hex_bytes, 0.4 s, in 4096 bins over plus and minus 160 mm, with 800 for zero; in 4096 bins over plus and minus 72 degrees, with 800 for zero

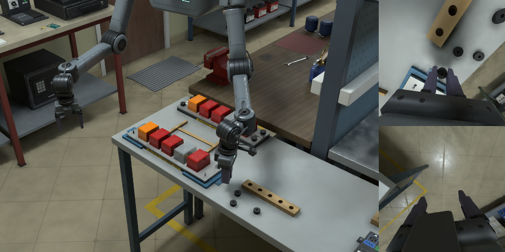R -521 1091 1610, 0 100 0, -97 0 -26, 80. L 127 1108 1286, 0 100 0, -33 0 -94, 24. Base. Camera 1154, -1 56 83, 100 1 0

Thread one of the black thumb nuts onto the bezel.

8008008008008008002625C970D6498017F93CECB2800800800
